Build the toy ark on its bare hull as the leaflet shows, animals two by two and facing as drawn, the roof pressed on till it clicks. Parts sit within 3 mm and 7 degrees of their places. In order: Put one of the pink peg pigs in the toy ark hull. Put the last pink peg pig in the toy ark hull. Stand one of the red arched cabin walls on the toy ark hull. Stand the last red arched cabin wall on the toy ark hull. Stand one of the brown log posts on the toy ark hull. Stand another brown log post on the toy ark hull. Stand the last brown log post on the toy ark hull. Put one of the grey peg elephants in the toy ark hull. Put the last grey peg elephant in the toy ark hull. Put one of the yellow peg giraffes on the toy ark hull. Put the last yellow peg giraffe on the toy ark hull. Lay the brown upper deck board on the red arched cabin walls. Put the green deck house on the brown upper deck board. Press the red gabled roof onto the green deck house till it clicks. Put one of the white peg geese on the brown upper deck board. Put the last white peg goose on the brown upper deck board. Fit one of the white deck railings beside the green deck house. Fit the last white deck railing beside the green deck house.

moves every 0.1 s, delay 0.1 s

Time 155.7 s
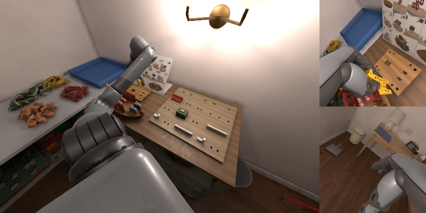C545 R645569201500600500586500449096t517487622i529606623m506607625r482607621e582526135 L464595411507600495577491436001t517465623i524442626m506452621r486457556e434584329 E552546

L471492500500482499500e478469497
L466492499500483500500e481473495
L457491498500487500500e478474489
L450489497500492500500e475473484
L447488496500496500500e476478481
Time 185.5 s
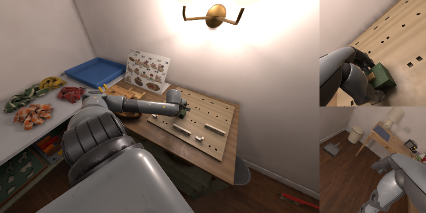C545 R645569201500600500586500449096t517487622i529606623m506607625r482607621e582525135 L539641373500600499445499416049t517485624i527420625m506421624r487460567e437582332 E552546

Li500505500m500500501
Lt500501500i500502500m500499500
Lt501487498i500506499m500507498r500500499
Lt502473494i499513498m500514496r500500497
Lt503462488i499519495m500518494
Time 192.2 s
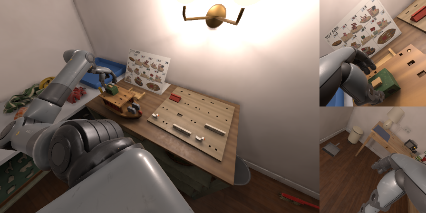C545 R645569201500600500586500449096t517487622i529606623m506607625r482607621e582526135 L426597397500600499447499415045t517484624i526422625m506423624r487459566e405575294 E552546

L535485519t500498500i500502500m500501500
L545500524t501486497i500506499m500506498r500500498e508491526
L548507525t500498500i500503500m500503500r500501500e509490526
L548512523t500498500
L547516520501501500500t501492498i500505499m500504499r500500499
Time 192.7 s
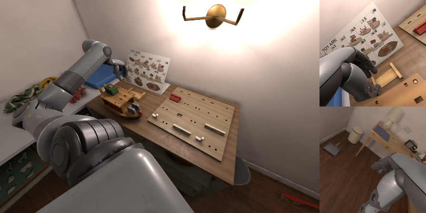C545 R645569201500600500586500449096t517487622i529606623m506607625r482607621e582526135 L449596409499600498447498415026t517474623i526431625m506431624r487460566e409570307 E552546

L547518518t500501500i500501500m500500501r500500501
L548519517t501493499i500504499m500504499r500500499
L549519514t499506502i500498501m500499501r500500501e514492522
L550520511e515491521
L550520509501501499500e517493521
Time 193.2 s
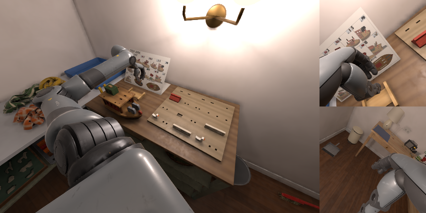C545 R645569201500600500586500449096t517487622i529606623m506607625r482607621e582525135 L476607417499600498446498416024t517473623i525433625m506433624r487460566e417566321 E552546

L551519506t500502500m500499500e519493522
L551520503
L551520501
L552519498
L552519496501501499500
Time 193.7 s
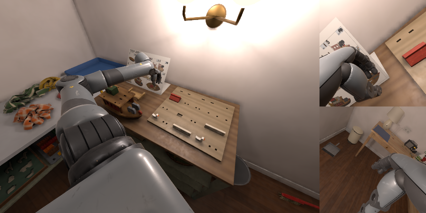C545 R645569201500600500586500449096t517487622i529606623m506607625r482607621e582526135 L501616419499600499446498416027t517475623i525432625m506432624r487460567e427564331 E552546

L552521494
L552521493
L549521492
L542520492
L533519493501501500500
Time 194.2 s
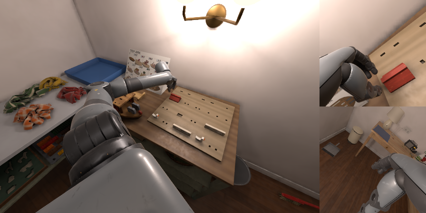C545 R645569201500600500586500449096t517487622i529606623m506607625r482607621e582525135 L529628416500600499446499416027t517475623i525432625m506432624r487460567e445577339 E552546

L522517495
L511513497
L504506499
hold
hold
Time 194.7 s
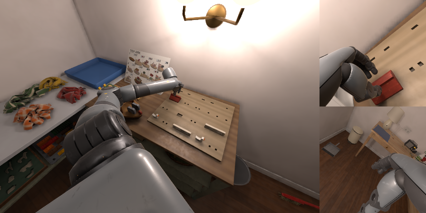C545 R645569201500600500586500449096t517487622i529606623m506607625r482607621e582526135 L536634415499600500445500416027t517475623i525432625m506432624r487460567e450582339 E552546

hold
hold
L499506500
L498512500500500499500t500497500i500504500m500502500
L499514500t500495500i499506500m500504500
L500511500t500495500i499506500m500504500
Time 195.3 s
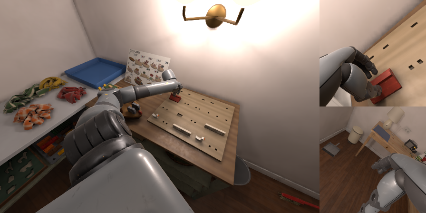C545 R645569201500600500586500449096t517487622i529606623m506607625r482607621e582525135 L535637415500600500445500416024t517474623i525434625m506433624r487460567e450583339 E552546

L500506500t500496500i499506500m500505500
Lt500496500i499506500m500505500
Lt500496500i499507499m500505500
Lt500496500i500501499m500505500
Lt500501500m500505500
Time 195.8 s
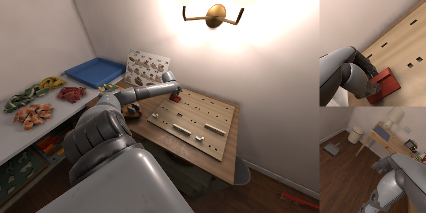C545 R645569201500600500586500449096t517487622i529606623m506607625r482607621e582526135 L535639415500600500445500416011t517469624i525441625m506440625r487460567e451584339 E552546

Lt501493498i500505499m500503499
Lt502478492i499513496m500509495r500500498
Lt504465485i498518493m500514492r500500497
Lt505463482i498519492m500516491
Lr500500497
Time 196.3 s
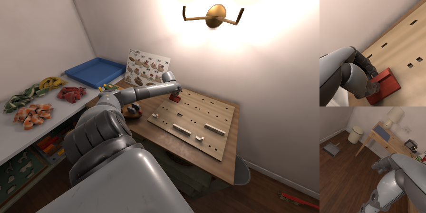C545 R645569201500600500586500449096t517487622i529606623m506607625r482607621e582526135 L535639415501600500445500416008t516467623i524443625m506442624r487460564e451584339 E552546

L498496500i498520491r500500497
L496489501
L489481502t506466483r500500497
L479475503
L468472506499499500500
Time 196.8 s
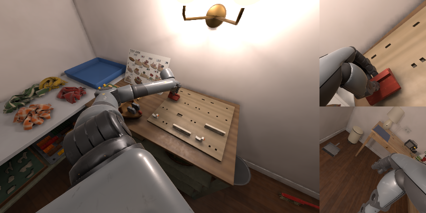C545 R645569201500600500586500449096t517487622i529606623m506607625r482607621e582525134 L531634415500600500445500416007t516466623i524442625m506442624r487460560e448582338 E552546

L459473507r500499498
L454474507
L453476506500500500500
L453476505i498521490r500499499
L453476503
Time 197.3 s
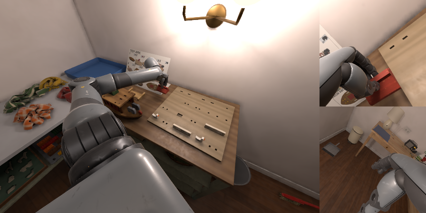C545 R645569201500600500586500449096t517487622i529606623m506607625r482607621e582525135 L508620419501600500446500416007t516466623i524442625m506442624r487459558e433567335 E552546

L452476502
L451477500500499501500
L451477498
L452477495
L452477493499499500500
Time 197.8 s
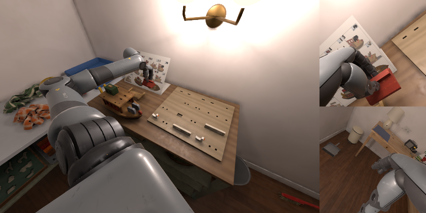C545 R645569201500600500586500449096t517487622i529606623m506607625r482607621e582526135 L483606418501600500446500416007t516466623i524442625m506442624r487458557e420561324 E552546

L452478491
L453478488
L453478485
L454478483
L454479482
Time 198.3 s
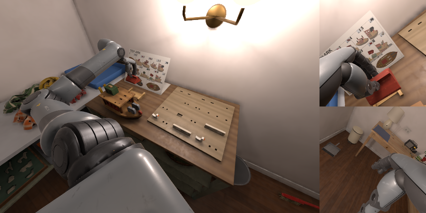C545 R645569201500600500586500449096t517487622i529606623m506607625r482607621e582525135 L455593411501600500446501416007t516466623i524442625m506442624r487458557e410568310 E552546

L454483480e489503479
L453489477499499501500
L455495477
L460500479
L469507483e500517488
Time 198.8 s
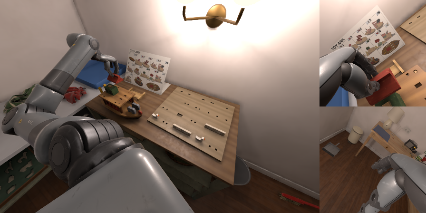C545 R645569201500600500586500449096t517487622i529606623m506607625r482607621e582526135 L431587400500600500447500416007t516466623i524442625m506442624r487458557e405571298 E552546

L480512489e503519492
L490511495499500500500
L496506498
hold
hold
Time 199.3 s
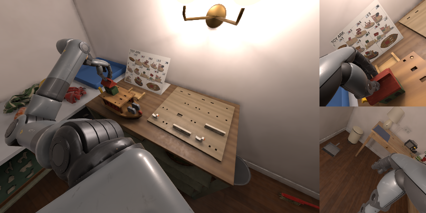C545 R645569201500600500586500449096t517487622i529606623m506607625r482607621e582526135 L425591396500600499447499416007t516466623i524442625m506442624r487458557e406577295 E552546

hold
L500501500
L500503500501499499500
L500503500503499498500
L500503499503500497500
L500504499503500497500t506466484i498522490r500499499
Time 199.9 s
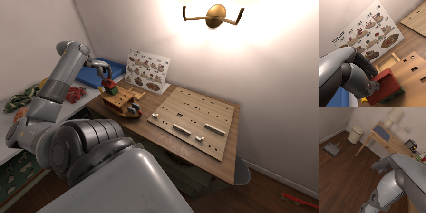C545 R645569201500600500586500449096t517487622i529606623m506607625r482607621e582526135 L425592396503600502447503415007t516466623i524442625m506442624r487458557e406579293 E552546

L500504500503500498500
L500504500502500499500
L500504500
L500503500
L500503499
